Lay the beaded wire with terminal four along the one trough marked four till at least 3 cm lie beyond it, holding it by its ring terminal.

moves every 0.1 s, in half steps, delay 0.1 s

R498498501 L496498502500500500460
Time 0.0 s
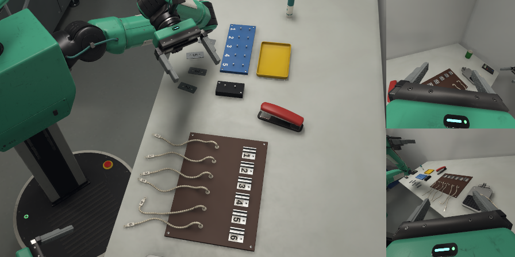C554 R426733344577533555553516417110e318774343 L491697442547535419415492448110e492742548

L495504494499498507460
L488514481499496516460
R496498500 L484520472498494523460
L483522471497494526467
L483524471497494526500
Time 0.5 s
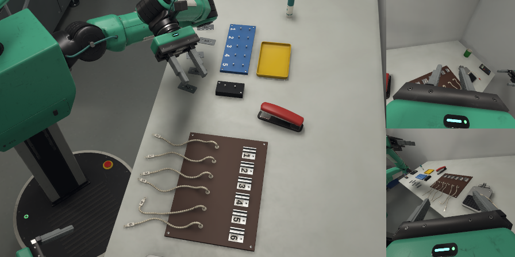C554 R426733344577533555552517417110e318774343 L489701437545540420419480445034e492735550

L486524471497492526500e465356563
L486522476497492526500e442314567
L480522474497492526500e448332535
L483522475497492526500e469384500
R499500498 L483532466499490530500e493414472
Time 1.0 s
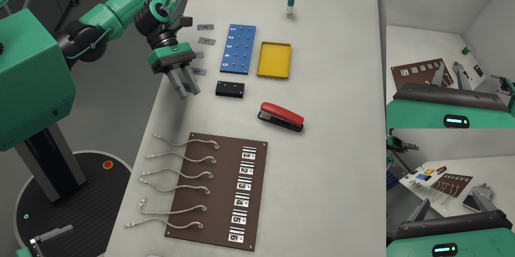C554 R426733344577533555553516416110e318774343 L486708430541549423431461439033e483699563

L482538460499486538500e502418454
L476544456499484543500
L470544459499482543500
L468546460501480542500
L470548463502478544500
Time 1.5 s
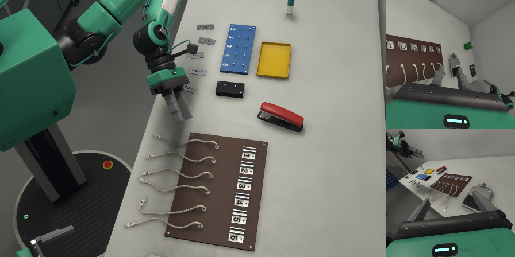C554 R426733344577533555553517417110e318774343 L481720420532562428460440431033e482677552

L471548465504476543500
L470550468503476541500
L468550472504474538500
L467552474505474540500
L465552475506474539500
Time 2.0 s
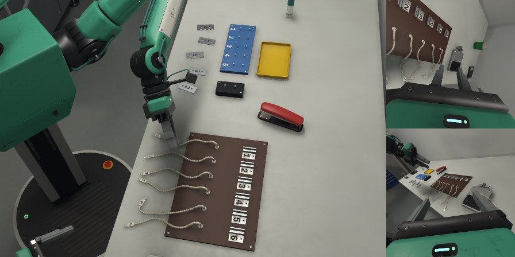C554 R426733344577533555552517417110e317774343 L473733411522575437501435424033e484665533

L464556478508472538500
L461556481509470536500
L461556484509470536500
L460558487511468535500e514506430
L461560489510468533500e526528433
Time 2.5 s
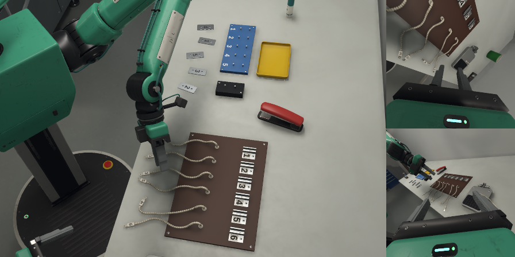C554 R426733344577533555552516416110e317774343 L463750405509586449547451427033e487661510

L460560491512468532500e528536436
L459560494514466531500e518528435
L459560494515466530500e517532436
L456560493515466530500e522544437
L461558498514468527500e518540444
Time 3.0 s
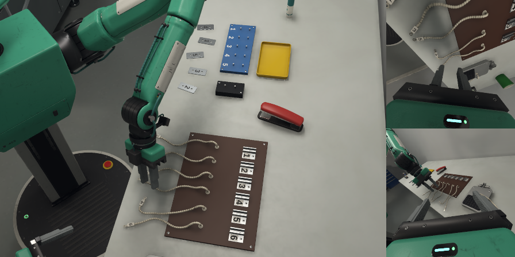C554 R426733344577533555552517417110e318774343 L452767402498593462579479443033e493670494

L466550499513472521500e510528448
L473536500511478517500e503518458
L480524501508484512500e501512470
L487514502504490507500
L494506501
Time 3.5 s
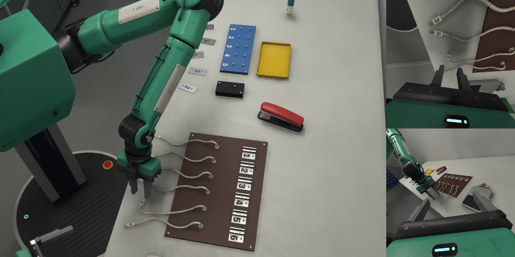C554 R426733344577533555553517417110e317774343 L446776402492595469590494457033e494674485

hold
L499500503500500500500
hold
hold
L498498501
hold
hold
L496496502
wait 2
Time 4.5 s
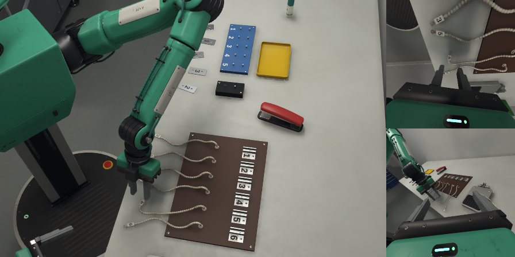C554 R426733344577533555553517417110e317774343 L446777402491595469591495458033e494675484

L498500501500500500491
L496512500
L493524499
L493534499
L495538498
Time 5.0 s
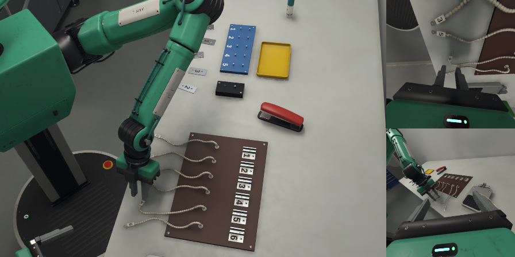C554 R426733344577533555553517417110e317774343 L445780401491595469591495458024e494676481

L496536500
L496528500
L498518501
L501510502
L499506503
